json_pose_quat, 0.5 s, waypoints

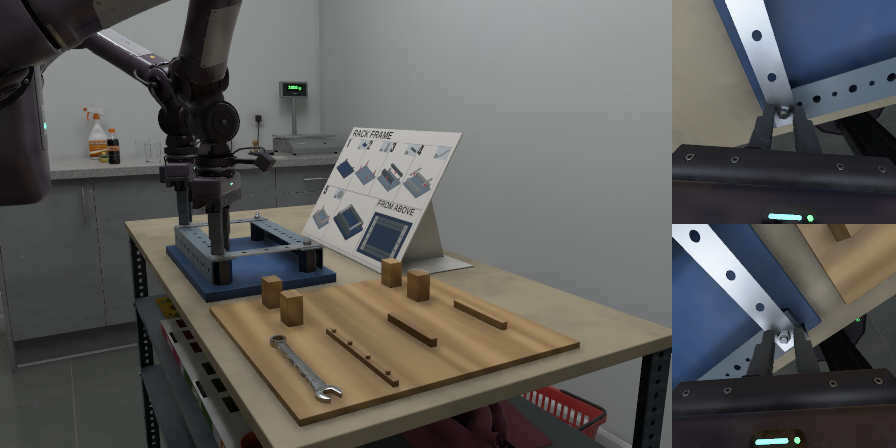R 384 -1 84, 0 0 -100, -57 -82 0, 21. L 385 278 84, 0 0 -100, -39 -92 1, 21. Base. Camera 149 -899 309, 44 87 -20, 89 -45 -1
{"right": {"position": [0.384, -0.001, 0.084], "rotation": [0.000, 0.955, -0.296, 0.001], "gripper": 0.021}, "left": {"position": [0.385, 0.278, 0.084], "rotation": [0.003, 0.980, -0.201, -0.001], "gripper": 0.021}, "base": [0.000, 0.000, 0.000]}

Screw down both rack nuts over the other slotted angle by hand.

{"right": {"position": [0.384, -0.002, 0.084], "rotation": [0.001, 0.963, 0.268, 0.000]}, "left": {"position": [0.385, 0.277, 0.083], "rotation": [0.001, 0.931, 0.365, 0.000]}}
